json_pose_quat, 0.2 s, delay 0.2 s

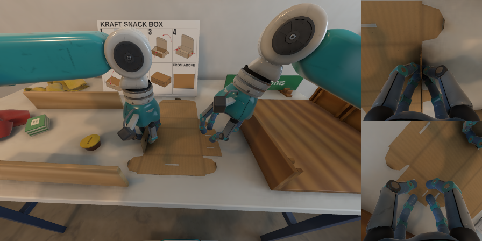R 379 -81 845, 1 36 -93, 100 -3 0, 26, tips 0 -20 123, 19 0 123, 0 19 123, -20 0 124. L 389 93 811, 0 5 -100, -68 73 4, 0, tips 0 6 122, 7 0 121, 0 -7 121, -6 0 122. Base. Head 0 40. Camera 161 0 1068, 77 0 -64, 0 -100 0
{"right": {"position": [0.379, -0.081, 0.845], "rotation": [0.127, -0.705, -0.686, -0.129], "gripper": 0.026, "thumb": [0.000, -0.020, 0.123], "index": [0.019, 0.000, 0.123], "middle": [0.000, 0.019, 0.123], "ring": [-0.020, 0.000, 0.124]}, "left": {"position": [0.389, 0.093, 0.811], "rotation": [0.009, -0.363, 0.931, 0.023], "gripper": 0.000, "thumb": [0.000, 0.006, 0.122], "index": [0.007, 0.000, 0.121], "middle": [0.000, -0.007, 0.121], "ring": [-0.006, 0.000, 0.122]}, "base": [0.000, 0.000, 0.000], "head": [-0.001, 0.700]}

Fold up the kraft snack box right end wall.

{"right": {"position": [0.380, -0.089, 0.841], "rotation": [0.143, -0.702, -0.683, -0.144], "thumb": [0.000, -0.020, 0.124], "index": [0.020, 0.000, 0.123], "middle": [0.000, 0.020, 0.123], "ring": [-0.021, 0.000, 0.124]}, "left": {"position": [0.389, 0.094, 0.805], "rotation": [0.007, -0.364, 0.931, 0.025], "thumb": [0.000, -0.015, 0.108], "index": [-0.019, 0.002, 0.101], "middle": [-0.001, 0.019, 0.101], "ring": [0.021, 0.002, 0.101]}}
